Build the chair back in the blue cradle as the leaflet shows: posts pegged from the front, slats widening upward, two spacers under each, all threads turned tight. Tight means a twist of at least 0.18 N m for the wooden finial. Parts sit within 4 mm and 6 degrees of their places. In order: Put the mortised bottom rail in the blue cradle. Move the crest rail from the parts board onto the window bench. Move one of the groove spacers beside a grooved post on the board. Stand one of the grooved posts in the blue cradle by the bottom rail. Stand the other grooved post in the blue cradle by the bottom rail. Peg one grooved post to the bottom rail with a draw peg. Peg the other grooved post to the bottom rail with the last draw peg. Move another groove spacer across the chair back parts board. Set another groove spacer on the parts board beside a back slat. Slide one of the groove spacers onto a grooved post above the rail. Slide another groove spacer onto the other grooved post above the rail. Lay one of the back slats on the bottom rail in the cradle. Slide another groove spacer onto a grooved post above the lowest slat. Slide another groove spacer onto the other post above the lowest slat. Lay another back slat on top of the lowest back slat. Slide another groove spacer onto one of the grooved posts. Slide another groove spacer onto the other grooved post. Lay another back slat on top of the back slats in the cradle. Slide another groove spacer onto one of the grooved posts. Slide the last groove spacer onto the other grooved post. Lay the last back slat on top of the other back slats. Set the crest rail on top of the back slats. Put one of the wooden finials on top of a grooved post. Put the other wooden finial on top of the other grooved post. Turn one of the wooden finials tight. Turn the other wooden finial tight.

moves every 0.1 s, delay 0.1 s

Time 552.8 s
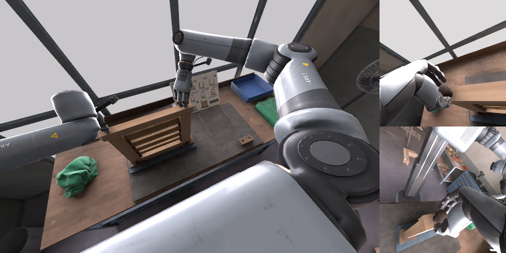C555 R495607360500600499470499405038t517519624i526574625m506574625r487541566e567547331 L410606324500600501579500438039t516481623i526426625m506426625r487460567e376542235 E476555

hold
hold
hold
Rt500506500i499494500m500494500 L500500500t500495500i500505500m500505500
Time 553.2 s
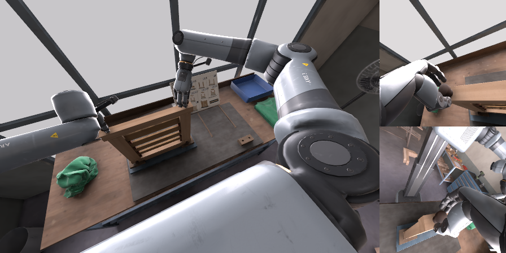C555 R495607360500600499470499405038t517519624i526574625m506574625r487541566e566547331 L410606324500600501579500438039t516481623i526426625m506426625r487460567e376542235 E476555

R500499501 L500501500
Rt500506500i499494500m500494500 Li500505500m500506500
R499500500501501500500t500504499m500498499 L500500500500501500500t500496500i500504500m500504500
R499500499501509500500t501510497i500496498m500496498r500500498e508496497 L500500500500509500500t500499500i500503500m500503500
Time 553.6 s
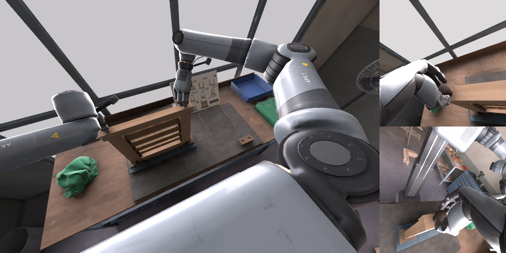C555 R495607360500600499470499405027t517524624i525568625m506568625r487541566e566547332 L410606324500600501579500438029t516477623i526431625m506432625r487460567e376543235 E476555

R500500500500520500500t502516496i499493498m500494498r500500497 L500500500500520500500t501494499i500503499m500503499r500500499
R500500499500535501500t502516496m500494498e529491489 L500500499500535500500t502484496i499507498m500507497r500500497
R499499499500547501500t502517496i499491498m500493498r500500497 L500500499500547500500t502477493i499509497m500510495e497487466
R500499499500551500500r500500497 L500499499500551500500t501481494i499507498m500509496r500500497
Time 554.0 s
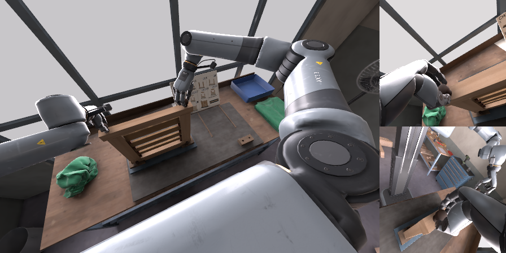C555 R494607360500600500436500423024t517527623i525568624m506567624r487541564e573544329 L410606324500600500550500413024t518474623i525435624m506433624r487460565e375540228 E476555

R499499500500550501500i499491498m500493498 L500499499501551500500t500482495i499508498m500510496r500500497
R499499500500545501500t502515496r500500497 L499499500501546499500t500483496m500510497r500500497e502484488
R499500500500539501500t502513497i499492498m500494498 L499499501501539499500t500484496i500507499r500500497
R499500501500536501500t502512497i499493498m500495498r500501497 L499499501500536500500t500486496i500506498m500509497r500500497
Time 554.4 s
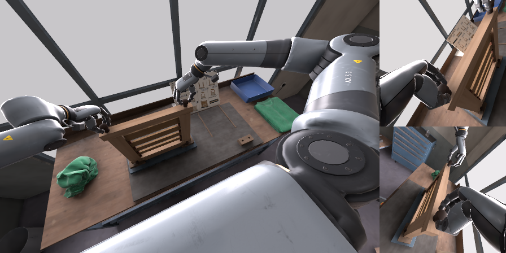C555 R494607360501600500402501483024t516527623i525568625m506567624r487541560e588538321 L411607324499600500481500402023t517473623i525435624m506433624r487460561e375535219 E476555

R500500501500536500500t502511497 L499499501500535500500t500488497i500504499m500507498
R500500501500536500500t502510498i500494499m500496499r500501498 L500499501500536500500t499490498i500503499m500506498r500499498
R499500500500535501500r500501498 L501499501500536500500t499491498r500499498e499514517
R499500500501537501500r500501499 L501499500500538499500
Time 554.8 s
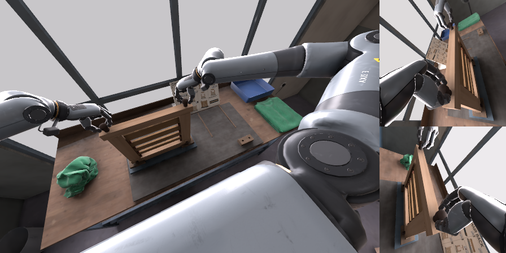C555 R494607360500600499406501535024t516526623i525568625m506567624r487542557e594535315 L410607324499600501435500424024t517474623i525435624m506433625r487459558e375533223 E476555

R499500500501539500500 L502499500500540499500t499491498i500502500r500499499
R500500501501542500500t501509498i500495499m500497499 L502499500500543500500t500492498
R500500502500548500500 L502499501499548500500m500505498r500499499
R500500502500552500500t502508498i500496499 L502499501499552500500r500499499
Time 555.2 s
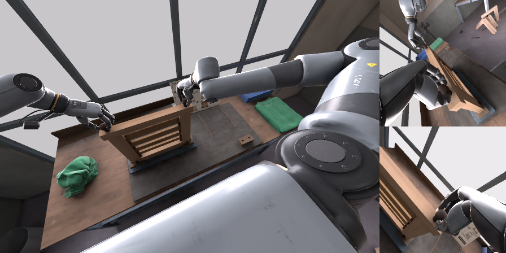C555 R494607360499600499442501582025t516526624i525568625m506567624r486543557e595538315 L410606324499600502403499475024t517475623i525435624m506433625r487458557e375540232 E476555

R500500502501553500500 L502499501499554500500i500501500e517511546
R501500501501553499500 L502499500499554500500m500504499e520503545
R501500501500554499500 L503499500499554500500t499491498
R501500501500552499500t502510498i500495499m500496499e456514522 L503499500500552501500t498491498e520501534
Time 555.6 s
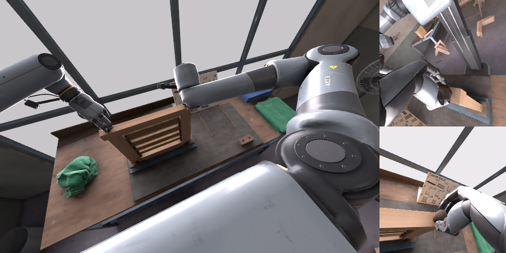C555 R494607360498600499517501599025t516526623i525568625m506567624r486543557e584544324 L410607323500600502413499550025t517475623i525435625m506433624r486457556e382545250 E476555

R501500500500546498500t502511498e459508517 L503499500500547501500e518497526
R501499500500536498500i500494499e468498512 L502499500499537501500e515489520
R501499500500519499500 L502499500499520500500
Rt502510498m500496498 L503499500t498493498
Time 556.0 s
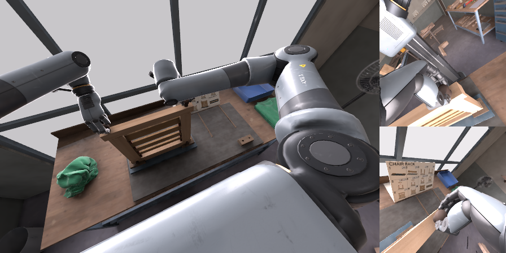C555 R495607361498600500570501572025t516526623i525568625m506567624r486543557e568548331 L411607323501600502457499590025t517475623i525435625m506433625r486457556e389544261 E476555

Rt502506499i500496499m500497499
Rt502505499i500497499m500498499
Rr500500501
Rr500500502 Lt499491498i500502499m500505498
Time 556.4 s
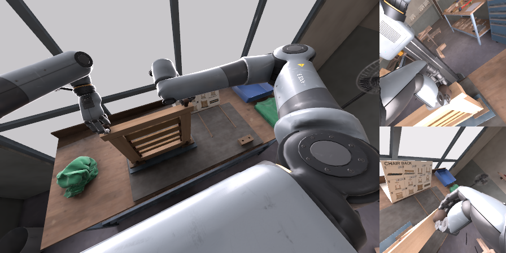C555 R495607361499600500571501571025t517525624i525568625m506567624r486543557e567547332 L411607323501600501459499591025t517475623i525435625m506433625r486457556e390543262 E476555

Rt501506499 Lt499490498
R501499500t501507499i500496499m500497499
Rt501508499r500500499 Lt499489498i500503499m500506498
Lt499488498i500504499m500507498
hold
Rt501506499 Lt499490498i500503499m500506498
Rt501502500i500498500m500499500 Lt500496499i500501500m500503499
Rt500499500i500501500m500501500 Lt500501500i500499500m500500499
R501500500t500499500 Lt500501500i500499500m500499500
Rt500498500i500502500m500502500 Lt500502500i500498500m500498500
Rt500498500i500503500m500503500 Lt500502500i500498500m500497500
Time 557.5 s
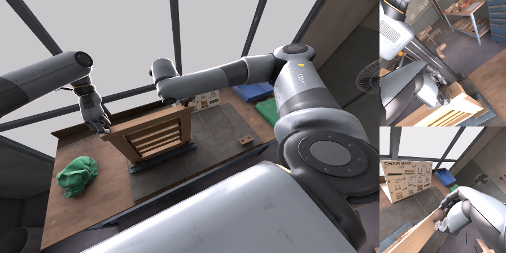C555 R495607361499600500571501571028t516524624i526569625m506568624r486542557e567547332 L411607323501600501459499591027t517476624i525434624m506432624r486457556e390543262 E476555

Rt500495500i500505500m500505500r500500501 Lt500504500i500495500m500495500r500500501
Rt501496499m500505500r500499505 Lt500505500i501494500m500495500r500501505
Rt501497499r500498506 Lt500503500r500503506
Rr500498507 Lt500501500r500502507
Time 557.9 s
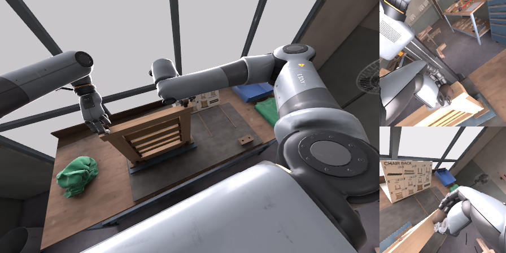C555 R495607361499600500571501571037t516519624i526573625m506572624r487542559e567547331 L411607323501600501459499591035t517480624i526429624m506427625r487458558e390543263 E476555

Rt500501500 Lr500501505
R500500500500493500500r500500503 L500500500500492500500t500499500r500500504
R500500500500482500500 L500500500500482500500
R500500499500468500500r500500501e525490491 L500500499500468500500
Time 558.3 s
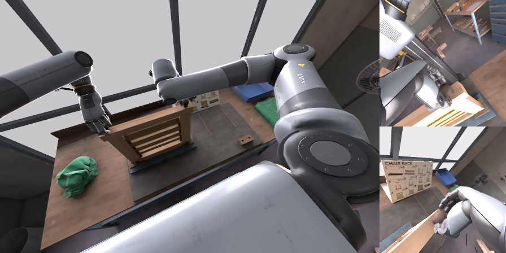C555 R495607361499600500568501573039t517519623i526574625m506574625r487540566e567547331 L411607323501600501455499589039t517481624i526426624m506426625r487460565e389543262 E476555

R500499499500456500500 L501499499500456500500r500500501
R500498499500449500500 L501499499500449500500e481494469
R500499498500447500500 L500499499500447499500
R500500498500446501500 L500499500500446499500e481490457
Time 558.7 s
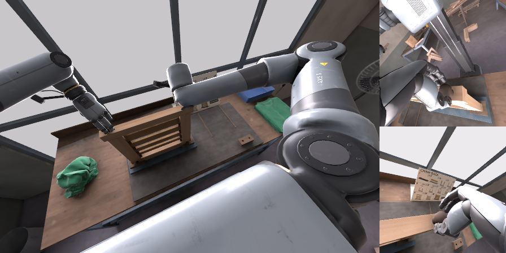C555 R494608361500600499515501599038t517519624i526574625m506574625r487540566e581543326 L411607323499600501413499549038t517480624i526426624m506426625r487460567e383542253 E476555

R500500499500446501500 L500500501501446499500
R500499500500449501500 L500500501501450499500e489483458
R500499500500453501500e512485486 L499500500501453499500
R500499501500457501500 L499499500500456500500
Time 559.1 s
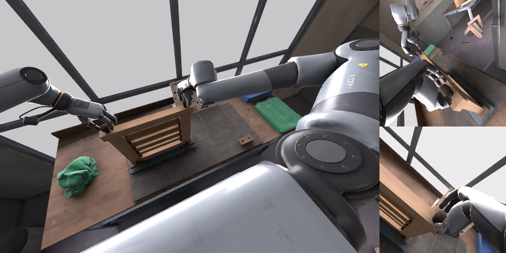C555 R494608360501600499441501581038t517519624i526574625m506574625r487540566e594538316 L411607324499600501403499474038t517480624i526426624m506426625r487460567e377537236 E476555

R500498501500461501500 L499500500500461500500
R500500501500464501500 L500501500501464500500
R500499501500466501500 L500500500501465500500e501488482
R499499500500466501500 L501500500501466499500
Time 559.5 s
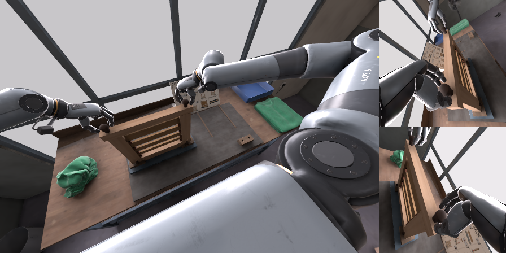C555 R494608360500600499406501534038t517519624i526574625m506574625r487540566e594533315 L410607324499600500435499424038t517480624i526426624m506426625r487460567e376531225 E476555

R499499499500466500500e489513512 L501500500501467499500e498504487
R500500499499465500500 L501500500501466500500e496517490
R500500499499460500500 L501500500501461500500e495526494
R500500500500455500500 L500500501501455500500
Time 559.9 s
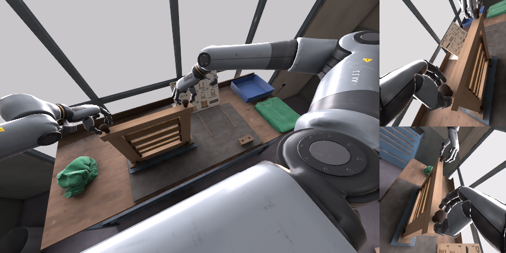C555 R494608360500600500401500484038t517519624i526574625m506574625r487540566e589537319 L410607324500600500480500402038t517480624i526426624m506426625r487460567e375532219 E476555

R500501500500451499500 L499500501501451500500
R500501500500449499500 L499500501501449500500
R501500500500452499500e460511519 L499500501500452500500
R501500500500458499500 L500500500499458500500
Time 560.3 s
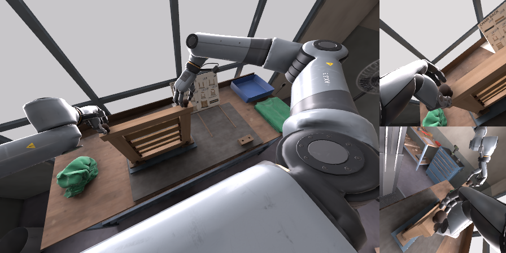C555 R494607360499600500435499424038t517519624i526574625m506574625r487540566e576544328 L410606324500600501548501412038t517480624i526426624m506426625r487460567e374540225 E476555

R501500500500474499500 L501500499499474501500
R501500500501490498500
L501499498
R501499498500500499500 L501499498500500500500
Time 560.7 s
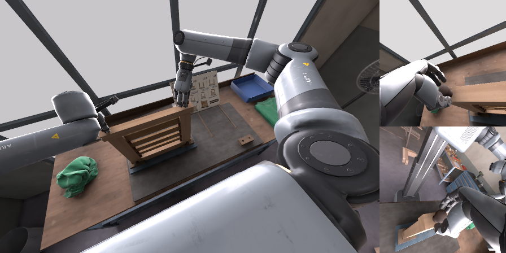C555 R495608360499600499470499405038t517519624i526574625m506574625r487540566e567546331 L410607324500600501579501438038t517480624i526426624m506426625r487460567e376544234 E476555

hold
hold
hold
hold
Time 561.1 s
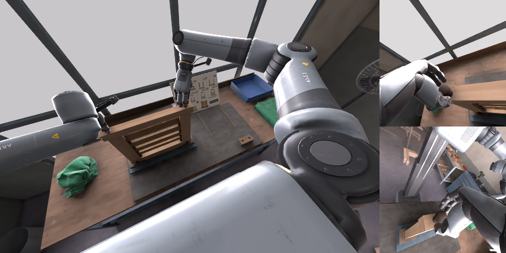C555 R495607360500600499470499405038t517519624i526574625m506574625r487540566e566546332 L410606324500600501579501438038t517480624i526426624m506426625r487460567e376544235 E476555

hold
R500500499
hold
hold
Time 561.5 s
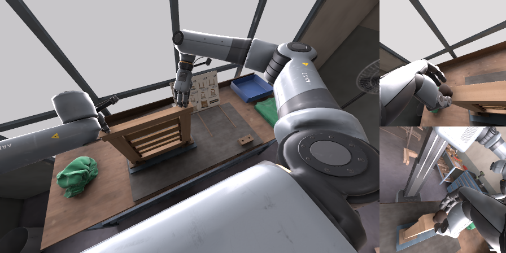C555 R495607360500600499470499405038t517519624i526574625m506574625r487540566e566546332 L410606324500600501579501438038t517480624i526426624m506426625r487460567e376544235 E476555

R500501500
hold
Rt500505500i499494500m500495500 Lt500495500i500504500m500505500
L500501499
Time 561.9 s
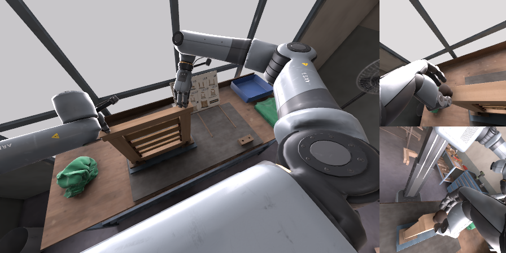C555 R495608360500600499470499405038t517519624i526574625m506574625r487540566e566546331 L410606324500600501579501438038t517480624i526426624m506426625r487460567e376544235 E476555

Ri499494500m500495500 Lt500495500i500504500m500505500
Rt500504500i500496500m500496500 Lt500495500i500504500m500505500
R500499500500504500500t501506499i500497499m500498499 L499500500500504500500t500498499i500501500m500501499
R499500500500513500500t502516496i499492498m500494498r500500497e510496497 L499500501500513500500t501490497i500504499m500504498r500500498
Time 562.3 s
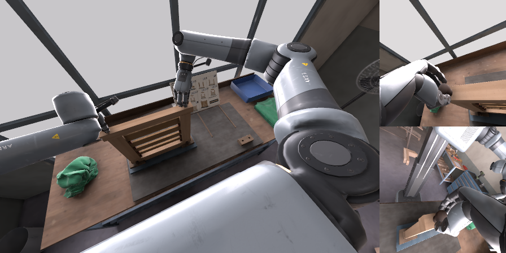C555 R495608360500600499469499405027t517524624i525568625m506568625r487540566e566546332 L410607324500600501578501438027t517475624i525431624m506432625r487460567e376544235 E476555

R499500500500526500500t502524493i499488496m500490496 L500500500500526500500t502481494i499508498m500508497r500500497
R499499499501540500500t502520494i499489497m500491497r500500497 L501500499500540500500t502477493i499510498m500510497
R500499498500549500500t502520494i499488497m500490497r500500497e540487481 L501500498500549500500i499510497m500510496r500500497
R500499499500551501500t503519495i499490497m500492497r500500497 L501500499500552500500t501478493i499511497m500512496r500500497
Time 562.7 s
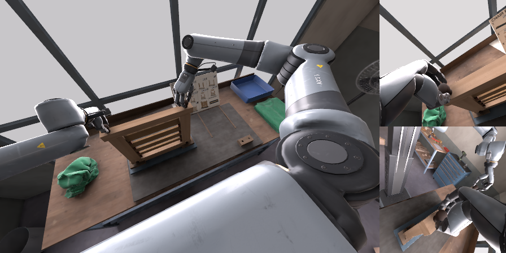C555 R494609360501600500431500428024t516526623i525566624m506567624r487540563e575546328 L410608324500600500543500410023t517472623i525433624m506433624r487460564e374542226 E476555

R499499500500549501500t503517496i499491498m500493498r500500497 L501500500501549500500t501480494i499510497m500511496e501484481
R499500502500543501500t503515496i499492498m500494498r500500497 L500499501501543500500t501481495i499508498m500510497r500500497
R499500502500538501500t503513497i499493499 L499500502500538500500t502482495i499507498m500509497
R500500502501535500500t502512498i500494499m500495499r500501497 L499500502500535500500t502484496m500508498r500500497
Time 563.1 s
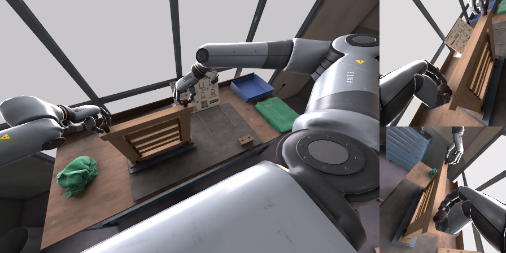C555 R494608360500600499401500488024t516526623i525566625m506567624r487540560e589538320 L410607324499600501476500403023t517473623i525433624m506433624r487460560e375535219 E476555

R500500501501535500500t502511498m500496499 L500500501500535500500t501485496i500506499m500507498r500499498
R500500500500535501500t502509498i500495498 L501500500500536500500t501486497r500499498e501499516
R500500500500536501500t502508498i500495499m500497499r500501499 L502500500499537500500t500487497i500505499
R500500501500538500500t502507499i500496499r500502499 L502500501499539500500t500488497m500506498r500499499
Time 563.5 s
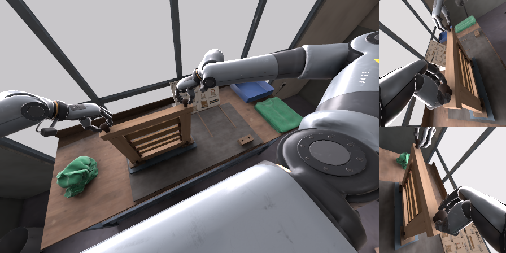C555 R494608360500600499408500539025t516525624i525566625m506567624r487541557e594535315 L410607324499600502431501428024t517473623i525433624m506433624r487459558e375533223 E476555

R500500502500541500500t501508498 L502500500499541500500t500489497i500504499m500505498
R500501502500545501500 L502500500500545500500t500490498r500499499e506513536
R500500502500550500500 L501500500500550500500i500503499m500504499r500499499
R501500502500553500500i500496499m500496499 L502500500499553501500
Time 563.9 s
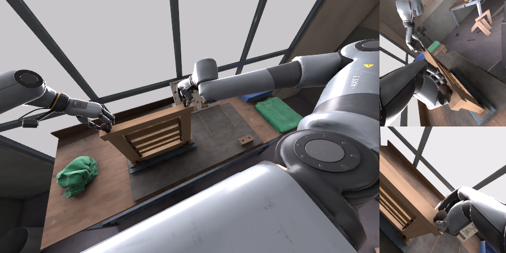C555 R494607360499600499449501586025t516525623i525566625m506567624r486543556e595538316 L411606324500600502402500482024t517474623i525433624m506433624r487458557e376538235 E476555

R501500503501554500500t502509498e465513526 L502500500499554501500e517513545
R502500502500554499500t502510498m500495498 L501500500499554501500
R502500501500554499500i500496499 L501500499499554501500e521506539
R502500500500550499500 L502500499499550502500
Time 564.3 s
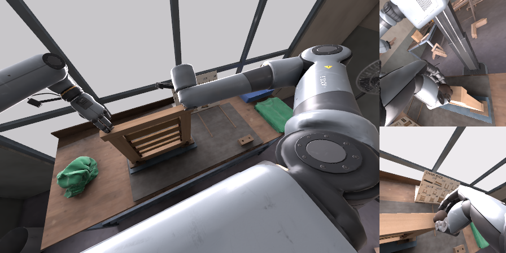C555 R494608360498600499525501597024t516525623i525566625m506566624r486543556e582545325 L411607323501600503418499557024t518474624i525433624m506433624r486457556e383544252 E476555

R502500500499544499500e462503515 L502500499499544502500e517498524
R502500500499529498500e474492508 L502500499499530502500
R502499501500513498500
L501500499499503501500t498490497
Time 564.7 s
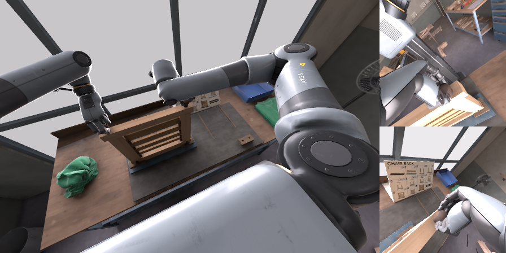C555 R494608360498600500570501571024t516525623i525565624m506566624r486543556e567547331 L411607323501600502458499591024t518474624i525432624m506434624r486457556e389543262 E476555

hold
Rt503509498i500497499m500498499 L501500499t498491498m500503499
Rt501504500i500499500m500499500 Lt499496500i500502500m500501500
Rt499500500i500501500m500501500 Lt501500500i500499500m500499500
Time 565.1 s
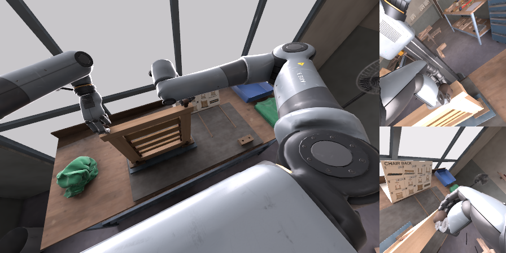C555 R495608361499600500571501570025t516524623i525565624m506566624r486543556e566546332 L411607323501600501459499591025t518474624i525432624m506434624r486457556e390544263 E476555

Rt500499500 Lt500501500
Rt500499500i500502500m500502500 Lt500501500i500498500m500498500
Rt501499500i500503500m500503500 Lt500502500i500497500m500497500
Rt500498499i500504500m500505500 Lt500503500i500496500m500496500
Rt501497499i501506500m500505500r500498504 Lt499504499i500496500m500495500r500502504
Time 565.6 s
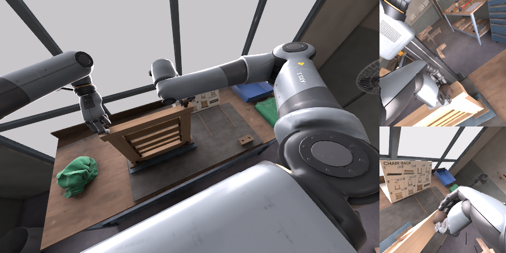C555 R495608361499600500571501570031t515521624i525568624m506569624r486543556e566546332 L411607323501600501459499591031t518478624i526430624m506431624r486457556e389544262 E476555

Ri501505500r500497506 Lt499504499m500496500r500501505
R500500499t501499500m500502500r500498507 Lt499502500m500497500r500501505
Rt501501500i500502500r500499506 Lt499500500r500501506
R500500500500492500500r500500505 L500499500500493500500r500501505
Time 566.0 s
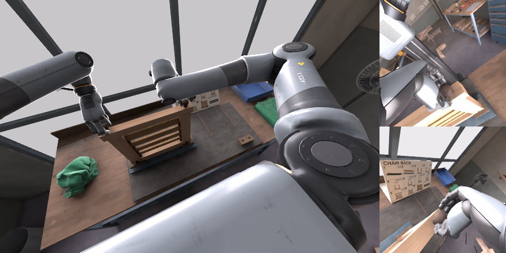C555 R495608361499600500571501570038t516518623i526573624m506573624r487540563e566546332 L411607323501600501459499591039t517481623i526426624m506426624r487459561e389544262 E476555

R500500500500482500500 L500499500500482500500r500501504e495498494
R500500499500476500500 L500500500500476500500r500500502
R500500499500475500500 L500500499500475500500
R501500499500482500500 L501499499500482500500
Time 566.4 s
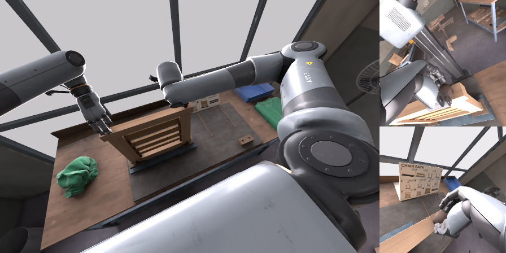C555 R494608360499600500550501587038t517519623i526574624m506573624r487540567e571545330 L411607323500600501437499577038t517481623i526426624m506426624r487460566e388543260 E476555

R500499500500492500500
L500500501
L499501501500500499500
hold
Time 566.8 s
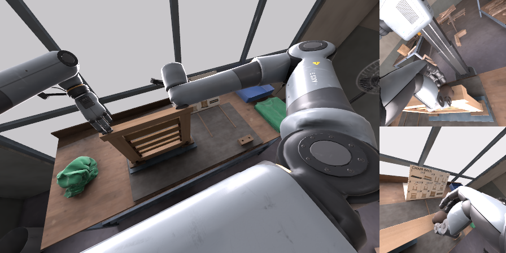C555 R494608361499600499540501592038t517519623i526574624m506573624r487540567e574544329 L411607323500600501428499570038t517481623i526426624m506426624r487460566e386543258 E476555

Lm500501500
Rt500500501i500496500m500496500 L500500499t500495500i500504500m500505500
R500500498 L499500499
Ri500496500 L498501499i500504500m500505500
